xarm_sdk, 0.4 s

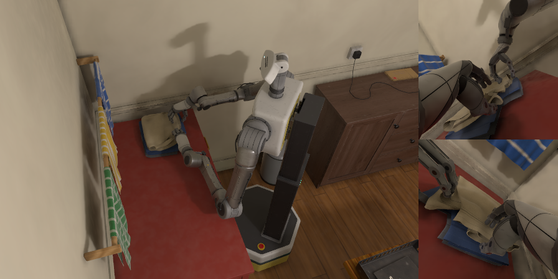R 639 -69 866, 14 10 -98, 80 58 18, 48, tips 13 19 134, 25 83 136, 6 83 135, -11 83 131. L 556 60 870, 60 -47 -65, -51 40 -76, 49, tips 13 -18 134, 25 -84 135, 6 -84 135, -11 -85 132. Base. Camera -172 1203 2328, 28 -61 -74, -90 -43 0
right.set_servo_cartesian([639.1, -68.8, 865.9, 169.9, -0.1, 125.8])
right.set_gripper_position(392)
right.move_thumb(13.4, 18.9, 134.1)
right.move_index(24.8, 82.8, 135.5)
right.move_middle(6.4, 83.0, 135.2)
right.move_ring(-11.2, 83.2, 131.4)
left.set_servo_cartesian([555.7, 59.7, 870.0, -130.3, -0.1, -128.3])
left.set_gripper_position(404)
left.move_thumb(13.3, -18.3, 133.8)
left.move_index(24.8, -83.6, 135.0)
left.move_middle(6.4, -84.0, 135.1)
left.move_ring(-11.2, -84.8, 131.7)
base.move(0.0, 0.0, 0.0)

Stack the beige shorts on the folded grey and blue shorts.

right.set_servo_cartesian([639.2, -68.7, 859.1, 169.9, -0.1, 125.8])
right.move_thumb(13.5, 18.4, 134.3)
right.move_index(24.7, 82.4, 135.5)
right.move_middle(6.5, 82.9, 135.2)
right.move_ring(-11.2, 83.7, 131.3)
left.set_servo_cartesian([566.1, 53.3, 869.8, -130.4, -0.1, -128.2])
left.set_gripper_position(407)
left.move_thumb(12.7, -17.5, 133.9)
left.move_index(24.7, -83.1, 135.2)
left.move_middle(6.4, -83.9, 135.1)
left.move_ring(-11.3, -85.4, 131.6)
base.move(0.1, 0.0, 0.0)
